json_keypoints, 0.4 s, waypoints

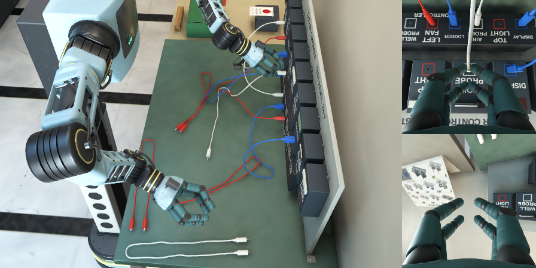R 351 -421 227, 87 -31 -38, 34 94 0, 18, tips 19 -17 131, 19 17 131, -19 17 131, -19 -17 131. L 561 158 221, 84 -1 -54, 1 100 0, 2, tips 18 8 131, 19 -10 132, -19 -7 130, -19 6 130. Base. Camera 385 -908 1112, -5 64 -76, 100 8 0
{"right": {"points": [246.5, -382.8, 272.3, 344.5, -438.3, 226.8, 357.4, -402.8, 226.7], "thumb": [18.6, -16.8, 130.9], "index": [18.6, 17.2, 131.1], "middle": [-18.6, 16.9, 130.9], "ring": [-18.6, -17.1, 131.0]}, "left": {"points": [460.3, 159.7, 285.8, 561.4, 169.6, 221.0, 561.1, 147.4, 221.0], "thumb": [18.4, 7.9, 131.0], "index": [18.6, -10.5, 131.7], "middle": [-18.6, -7.0, 130.3], "ring": [-18.6, 5.8, 130.4]}, "base": [0.0, 0.0, 0.000]}

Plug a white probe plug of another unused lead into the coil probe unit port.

{"right": {"points": [247.0, -382.8, 272.2, 345.0, -438.3, 226.6, 357.8, -402.8, 226.6], "thumb": [18.6, -17.1, 130.7], "index": [18.6, 17.2, 130.5], "middle": [-18.6, 16.7, 130.7], "ring": [-18.6, -16.9, 130.7]}, "left": {"points": [473.4, 160.8, 284.4, 575.0, 169.7, 220.3, 574.8, 149.7, 220.3], "thumb": [18.4, 3.7, 129.2], "index": [18.6, -3.1, 128.8], "middle": [-18.6, -3.1, 128.4], "ring": [-18.6, 1.7, 128.4]}, "base": [0.1, 0.1, 0.000]}
